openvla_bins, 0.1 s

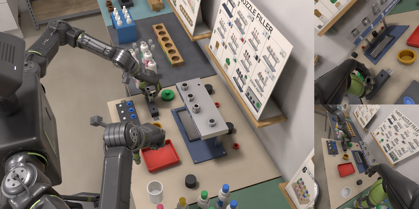R -31 136 1008, 5 68 73, 56 -63 54, 72, tips 15 3 125, 24 90 126, 6 90 126, -10 40 66, -22 39 59. L -29 -46 1484, 5 68 73, -100 5 2, 20, tips 15 -29 124, 24 -63 125, 6 -63 125, -10 -40 64, -21 -39 58. Base. Camera 1151, -5 -67 -74

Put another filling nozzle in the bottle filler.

128 128 128 128 128 128 193 128 128 128 128 128 128 128 128 128 128 128 128 128 128 128 127 127 128 128 128 128 10 128 128 128 128 129 127 128 130 127 128 128 127 129 128 127 128 128 128
